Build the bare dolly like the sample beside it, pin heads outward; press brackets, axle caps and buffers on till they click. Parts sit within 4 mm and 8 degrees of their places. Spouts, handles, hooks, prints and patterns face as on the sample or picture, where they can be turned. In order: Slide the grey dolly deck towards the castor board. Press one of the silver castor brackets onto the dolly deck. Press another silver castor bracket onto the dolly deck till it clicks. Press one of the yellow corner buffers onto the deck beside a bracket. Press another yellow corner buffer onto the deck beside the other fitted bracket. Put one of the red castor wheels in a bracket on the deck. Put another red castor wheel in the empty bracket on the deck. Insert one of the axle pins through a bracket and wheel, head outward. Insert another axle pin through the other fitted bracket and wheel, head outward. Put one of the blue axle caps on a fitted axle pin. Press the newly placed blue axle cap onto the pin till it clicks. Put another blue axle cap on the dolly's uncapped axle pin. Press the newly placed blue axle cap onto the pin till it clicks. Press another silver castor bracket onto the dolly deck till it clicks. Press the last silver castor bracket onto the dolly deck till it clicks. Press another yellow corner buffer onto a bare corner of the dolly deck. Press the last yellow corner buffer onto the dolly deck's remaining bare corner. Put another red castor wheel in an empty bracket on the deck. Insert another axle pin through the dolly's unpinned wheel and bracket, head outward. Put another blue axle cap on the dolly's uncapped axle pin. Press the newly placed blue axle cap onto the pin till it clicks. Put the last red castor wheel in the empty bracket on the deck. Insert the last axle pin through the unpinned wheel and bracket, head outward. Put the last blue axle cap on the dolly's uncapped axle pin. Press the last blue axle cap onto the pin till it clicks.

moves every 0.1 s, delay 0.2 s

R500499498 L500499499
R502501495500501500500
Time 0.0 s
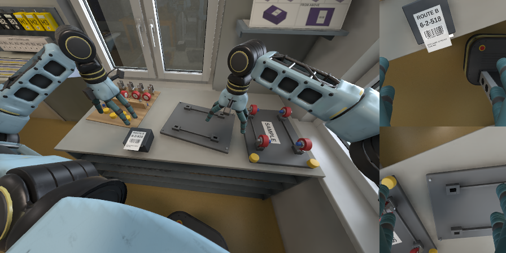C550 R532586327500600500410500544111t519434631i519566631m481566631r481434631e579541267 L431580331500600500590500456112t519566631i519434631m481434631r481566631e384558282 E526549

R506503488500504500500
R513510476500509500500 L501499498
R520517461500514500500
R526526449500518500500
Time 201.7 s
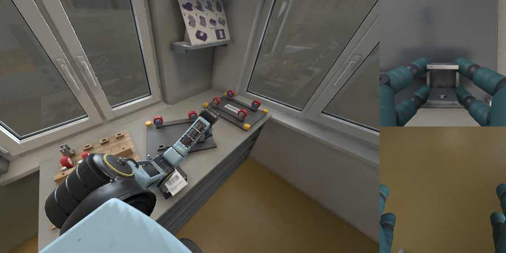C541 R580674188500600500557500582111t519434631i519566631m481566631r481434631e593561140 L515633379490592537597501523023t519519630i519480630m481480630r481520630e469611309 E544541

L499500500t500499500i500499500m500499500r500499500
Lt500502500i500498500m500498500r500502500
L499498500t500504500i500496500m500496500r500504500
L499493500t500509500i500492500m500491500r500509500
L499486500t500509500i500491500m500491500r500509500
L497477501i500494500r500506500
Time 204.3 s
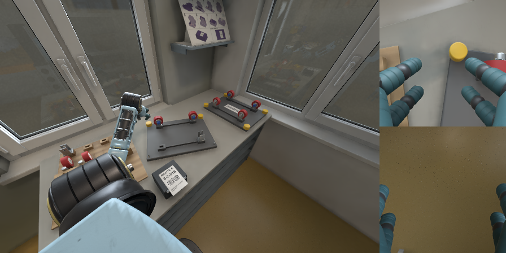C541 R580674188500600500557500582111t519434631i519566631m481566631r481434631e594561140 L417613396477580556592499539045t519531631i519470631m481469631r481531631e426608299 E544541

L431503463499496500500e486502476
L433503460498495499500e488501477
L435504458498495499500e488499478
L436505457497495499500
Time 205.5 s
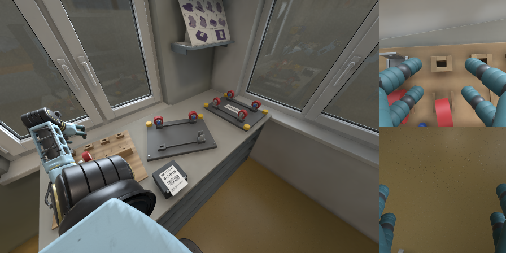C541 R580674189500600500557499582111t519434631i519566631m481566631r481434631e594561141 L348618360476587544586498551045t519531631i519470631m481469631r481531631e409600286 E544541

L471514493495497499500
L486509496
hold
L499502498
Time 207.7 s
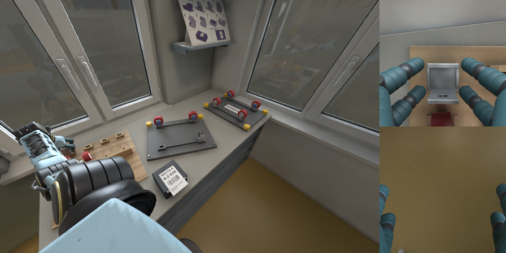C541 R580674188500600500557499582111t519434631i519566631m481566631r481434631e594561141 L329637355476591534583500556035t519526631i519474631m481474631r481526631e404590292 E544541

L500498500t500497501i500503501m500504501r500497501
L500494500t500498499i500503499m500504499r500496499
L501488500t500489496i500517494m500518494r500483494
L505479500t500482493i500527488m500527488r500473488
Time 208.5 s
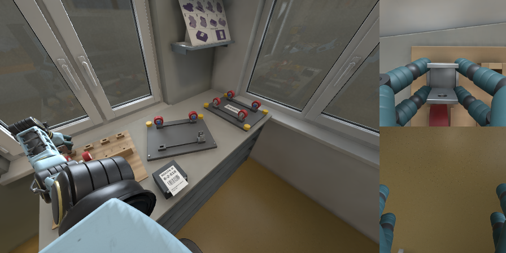C541 R580674188501600500557499582111t519434631i519566631m481566631r481434631e594561141 L332630355476591534583500556023t519520630i519480630m481480631r481520630e404591291 E544541

L566476500499505499500t500486495i500524490m500524490r500477490e517528481
L572483500499506499500i500523490m500523490
L574490500500506499500
L575496500500507499500r500478491
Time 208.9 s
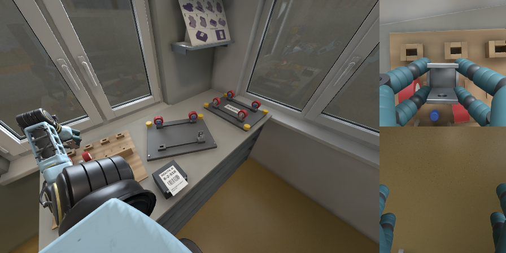C541 R580674188500600500557500582111t519434631i519566631m481566631r481434631e594561141 L354619355478591535586501551023t519520630i519480630m481480631r481520630e410602283 E544541

L575500500500506498500
L576501500500506498500
L576502500500506498500e522517489
L576502500500507499500
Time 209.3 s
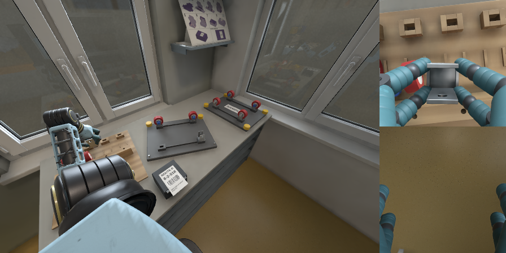C541 R580674188500600500557500582111t519434631i519566631m481566631r481434631e594561141 L377619355480591536589501546023t519520630i519480630m481480631r481520630e417609280 E544541

L576502500499507499500t500487496i500522491m500522491
L576502500500507499500
L576502500500506499500
L576503500500506498500e517509500
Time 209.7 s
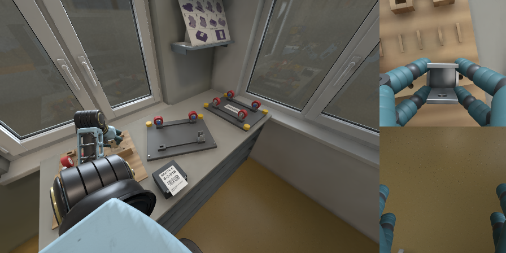C541 R580674188500600500557500582111t519434631i519566631m481566631r481434631e594561141 L404619356483591537592501539023t519520630i519480630m481480631r481520630e425615276 E544541

L575504501500506498500
L575505501500507499500
L574506501500507499500
L569508500500506499500m500521491r500479491
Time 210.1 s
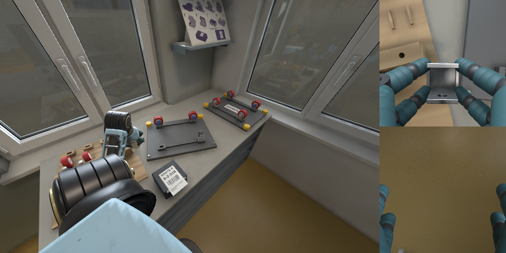C541 R580674188500600500557500582111t519434631i519566631m481566631r481434631e594561141 L430621356486591539595501532023t519520630i519480630m481480631r481520630e431618275 E544541

L562510499500505499500e514504508
L547509498500504499500i500521491
L531507498
L516504499500502498500
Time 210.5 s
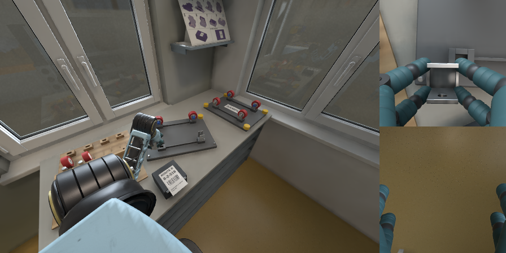C541 R580674188500600500557500582111t519434631i519566631m481566631r481434631e593561141 L455624356488591540597501526023t519520630i519480630m481480631r481520630e437620279 E544541

hold
hold
hold
hold
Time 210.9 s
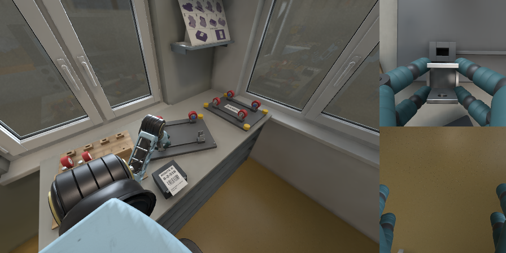C541 R580674188500600500557500582111t519434631i519566631m481566631r481434631e593561141 L460625356490591540597500524023t519520630i519480630m481480631r481520630e438621279 E544541

hold
L499500499
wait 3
L497500506
L495501513500500501500
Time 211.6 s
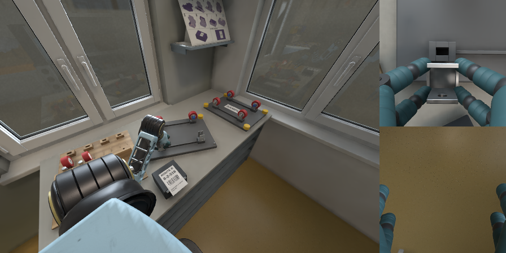C541 R580674188500600500557500582111t519434631i519566631m481566631r481434631e593561141 L460625356490591540597500524023t519520630i519480630m481480631r481520630e438621278 E544541

L493502521
L493503524
L494504519
L497506511
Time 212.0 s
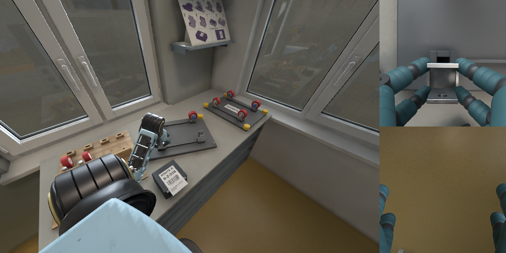C541 R580674188500600500557500582111t519434631i519566631m481566631r481434631e593561141 L458626361490591539597501524023t519520630i519480630m481480631r481520630e439620281 E544541

L499510504
L499513500
L499516499e496501491
L499516500e496500491
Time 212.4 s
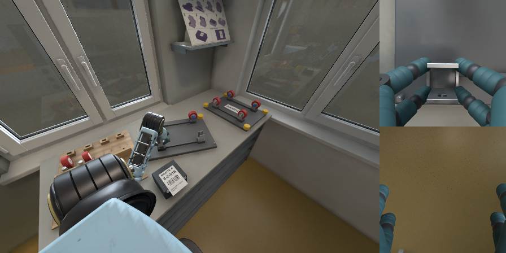C541 R580674188500600500557500582111t519434631i519566631m481566631r481434631e593561140 L457629365490591539597501524023t519520630i519480630m481480631r481520630e439620284 E544541

L499515501
L499514501
L498514501
L498514502t500486495i500523491m500523491r500477491
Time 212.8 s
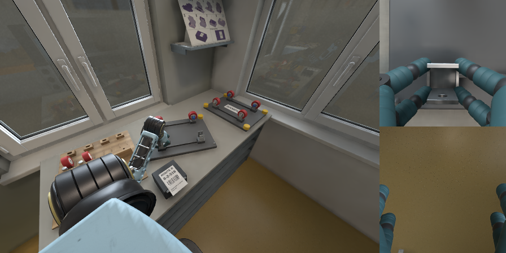C541 R580674189500600501557499582111t519434631i519566631m481566631r481434631e593561141 L457634365490591540597500524023t519520630i519480630m481480630r481520630e438620282 E544541

L498514502t500485494i500524489m500524490r500476490
L498513502t500484494i500525489m500525490r500475490
L498509501
L499504501i500526489m500526489r500474489
L499500500
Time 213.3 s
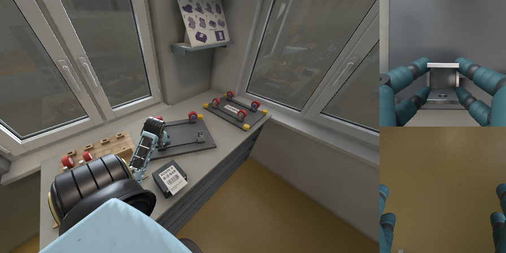C541 R580674189500600501557499582111t519434631i519566631m481566631r481434631e593561142 L457634366490591541597500524023t519520630i519481630m481481630r481520630e438620282 E544541

L499497500
L499496500
hold
Li500525489m500525489r500475489
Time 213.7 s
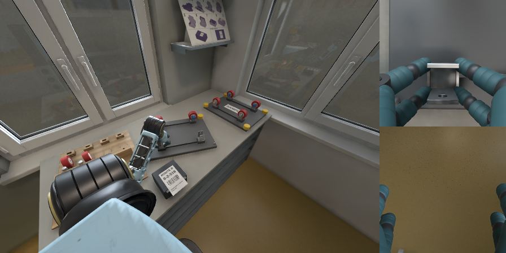C541 R580674188500600500557500582111t519434631i519566631m481566631r481434631e593561140 L457633365490591539597501524023t519520630i519481630m481481630r481520630e438620281 E544541

hold
Lt500485495i500524490m500524490r500476490
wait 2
L499499499t500493498i500512496m500512496r500488496
L499500499t500499500i500499500m500500499r500499500
Lt500502500i500498500m500498500r500502500
L499498500t500504500i500496500m500496500r500504500
L499494500t500507500i500493500m500493500r500507500
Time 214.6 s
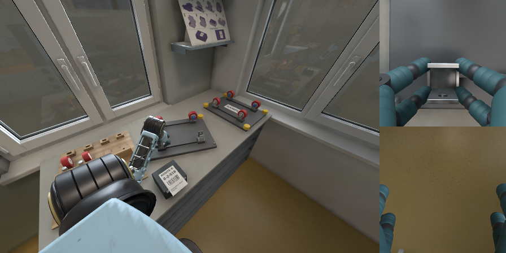C541 R580674188500600500557500582111t519434631i519566631m481566631r481434631e593561141 L457633365490591540597501524025t519521630i519480631m481480630r481521630e438620281 E544541

L499488500t500508500i500493500m500493500r500507500
L498480501500500501500t500505500
L496472502500502502500e495495518
L489468505501507505500
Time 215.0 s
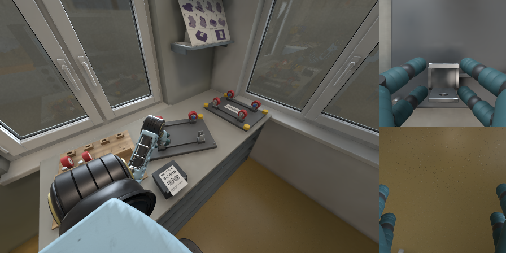C541 R580674188500600500557500582111t519434631i519566631m481566631r481434631e594561141 L457632365490591540597501524038t519528631i519473631m481474631r481527631e439620282 E544541

L480468507503513509500m500499501
L466476507503521514500t500500501
L455485505503527518500
L444495499501530519500r500500501
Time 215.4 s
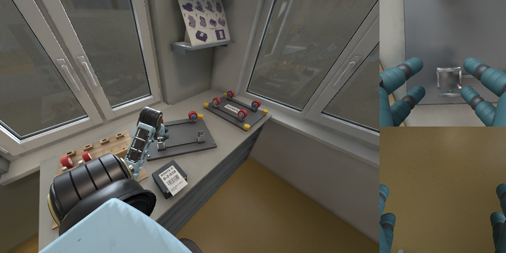C541 R580674188500600500557500582111t519434631i519566631m481566631r481434631e593561141 L453621366488590542598506517042t519530630i519471631m481471631r481530631e435618288 E544541

L438501492499531520500
L434505483496530519500e464483455
L434507476494529518500e468481451
L437508467493528515500e475481448
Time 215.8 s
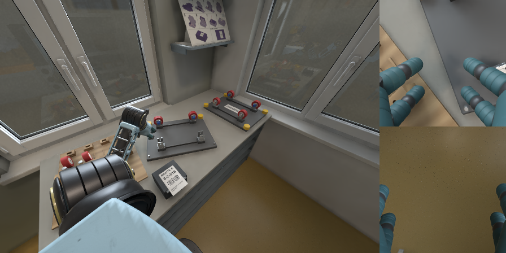C541 R580674188500600500557500582111t519434631i519566631m481566631r481434631e594561141 L433618366484586549593530478043t519530631i519471631m481470631r481530631e419611277 E544541

L441508460491527514500e482481447
L447509453490527512500e488479446
L453510449488527511500
L460512443487528509500e503484452
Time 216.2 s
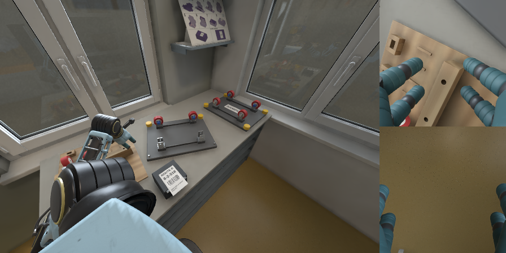C541 R580674188500600500557500582111t519434631i519566631m481566631r481434631e594561141 L413621356485587547576541449043t519530631i519471631m481470631r481530631e413606263 E544541

L468514440485529508500e509488457
L477517437482530506500e515494463
L486521437481531504500e513490467
L495524443481528501500e510489472
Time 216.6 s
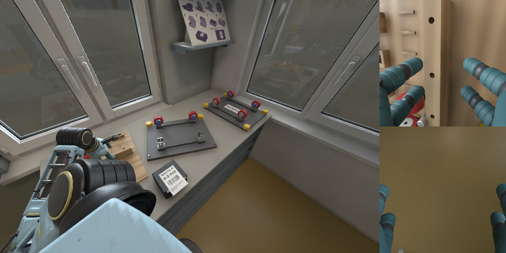C541 R580674189500600500557499582111t519434631i519566631m481566631r481434631e594561141 L398625337489592538548539421043t519530631i519471631m481470631r481530631e413600245 E544541

L502525451482524499500e512496480
L506522465486517498500e511501489
L506517478491511498500e509503493
L505510490495505499500
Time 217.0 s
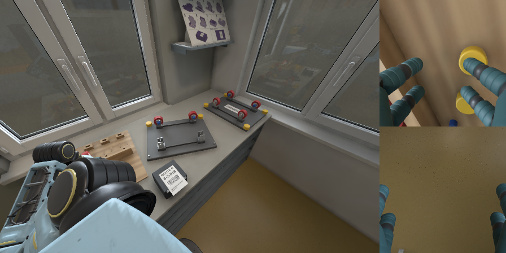C541 R580674189500600500557499582111t519434631i519566631m481566631r481434631e594561141 L395632316496598521516521404043t519530631i519471631m481470631r481530631e418597234 E544541

hold
hold
L500501500
hold
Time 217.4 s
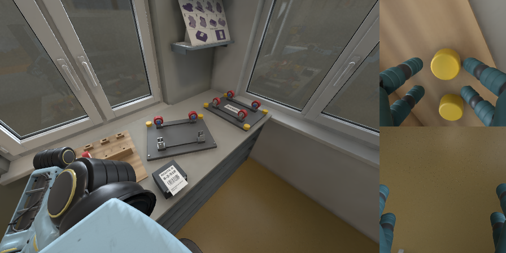C541 R580674189500600500557499582111t519434631i519566631m481566631r481434631e594561141 L397636310499599513507513401043t519530631i519471631m481470631r481530631e420598232 E544541

L500501500t500499500m500501500r500499500
L501505501t500495499i500507499m500508498r500492498
L501510501t500497500i500503501m500503500r500497500
L501516501499500500500t500494499i500508499m500509498r500491498
L501519501t499500500i500499500m500499500r500501500
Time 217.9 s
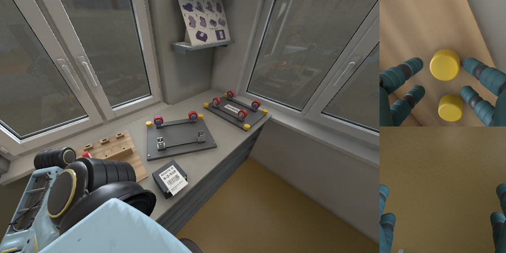C541 R580674189500600500557499582111t519434631i519566631m481566631r481434631e594561141 L397638310499599513507513401037t519527631i519474630m481474631r481526631e420598232 E544541

L501516500t500501500i500498500
L500511500
hold
hold
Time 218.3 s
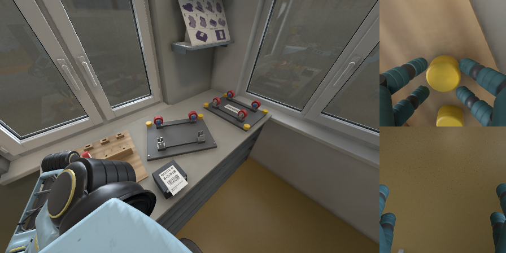C541 R580674189500600500557499582111t519434631i519566631m481566631r481434631e594561141 L397643310499599512507512401034t518525631i519475630m481476630r481524630e421599232 E544541

hold
hold
hold
L500501501
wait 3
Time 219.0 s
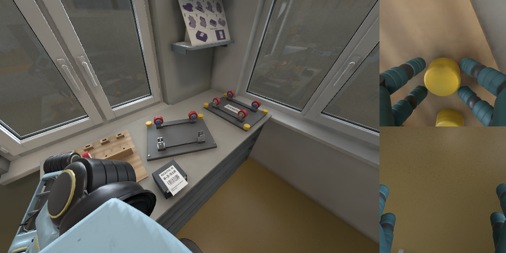C541 R580674189500600500557499582111t519434631i519566631m481566631r481434631e594561141 L397644310499599512507512401036t519526631i519474631m481474631r481526631e422599232 E544541

Lt500495500i500505500m500505500r500495500
L500501500i500510500m500509500r500490500
Lt500495500i500504500m500504500r500494500
L500502500t500495500i500504500m500504500r500496500
L500501501t500495500i500499500m500499500r500502500
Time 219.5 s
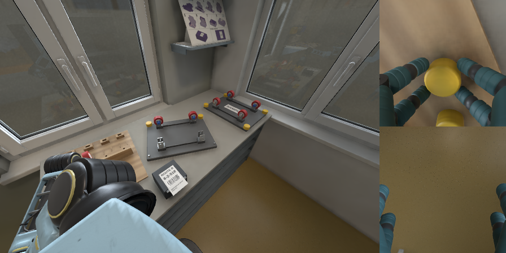C541 R580674189500600500557499582111t519434631i519566631m481566631r481434631e594561141 L397645310499599512507512401027t519522631i519479631m481479631r481521631e422599232 E544541

L500499501t500496499i500508498m500508498r500492498
L502495502500500499500t500488495i500522492m500522492r500478492
L505489503500500498500t500486494i500525490m500525490r500475490
L514480509500500495500t500488495i500521491m500521491r500479491
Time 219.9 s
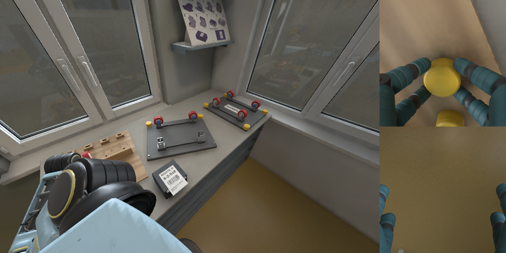C541 R580674189500600500557499582111t519434631i519566631m481566631r481434631e594561141 L397644310499599512507512401022t519518631i519481631m481480631r481519631e422599232 E544541

L526474516499499491500t499490496i500519492m500519492r500480492
L541473525498498487500
L552476531496498484500t499488495i500522490m500521491r500478490e482508536
L561478535496499483500t500486494i500524489m500523489r500476489e477501539
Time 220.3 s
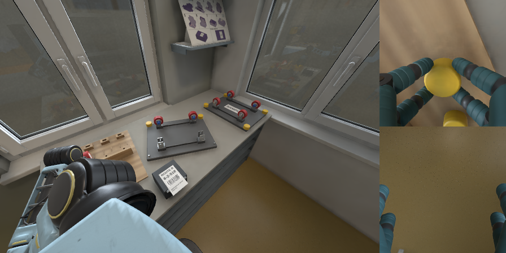C541 R580674189500600500557499582111t519434631i519566631m481566631r481434631e594561141 L403637314506599512509511401019t519517630i519482630m481482630r481518631e420600235 E544541

L565480535495500484500t500485494i500525488m500525489r500474488e474496541
L567481533495500485500m500525488e473491542
L569482530495501486500r500474487e479494546
L571483527495502487500e485496550
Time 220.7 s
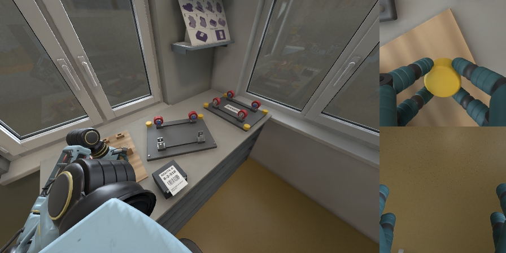C541 R580674189500600500557499582111t519434631i519566631m481566631r481434631e594561141 L425630325524597506511504401018t519517630i519483630m481482630r481518630e412601248 E544541

L573483525495503488500e487494554
L574483523494503490500e492494558
L575483521494504491500
L576486520495504493500
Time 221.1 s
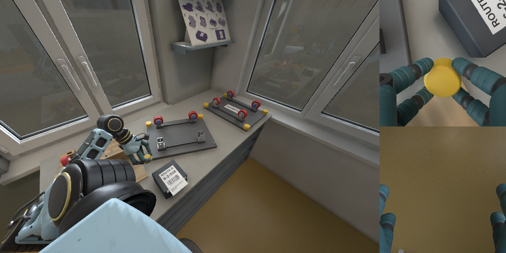C541 R580674189500600500557500582111t519434631i519566631m481566631r481434631e594561141 L450624335538593499509496400018t519517630i519483630m481482630r481518630e405598265 E544541

L577489520496505494500
L577495519496506496500
L577501519496506497500
L575507519498506500500e531478567
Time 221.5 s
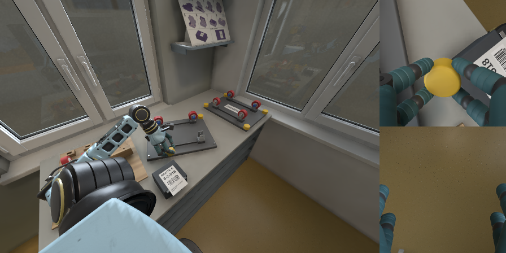C541 R580674188500600500557500582111t519434631i519566631m481566631r481434631e594561141 L477619342544589491503488401018t519517630i519483630m481482630r481518630e407596288 E544541

L572509519499505503500e541481562
L567510521502504507500e555493553
L564510524504503509500e566503543
L560512529508501513500e576508535
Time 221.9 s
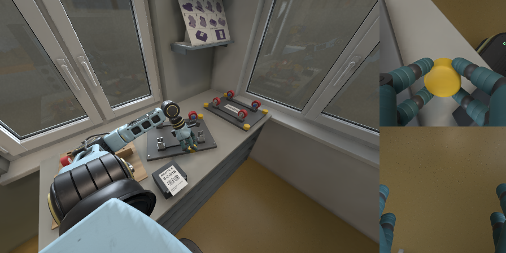C541 R580674188500600500557500582111t519434631i519566631m481566631r481434631e594561140 L504622348541590483495484401018t519517630i519483630m481482630r481518630e417589313 E544541

L557513536512499518500
L546515541516495522500
L534517543518492523500
L519517538517491519500
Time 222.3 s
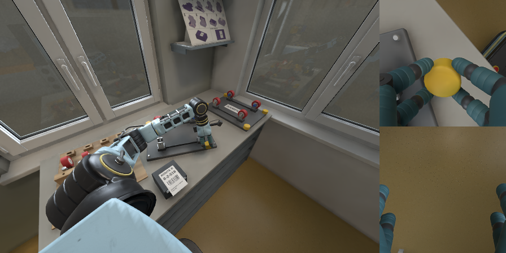C541 R580674188500600500557500582111t519434631i519566631m481566631r481434631e593561140 L524627359523597491496491400018t519517630i519483630m481482630r481518630e442590326 E544541

L509515528514493513500
L502510517510496507500
L500505508
L500501503502499501500
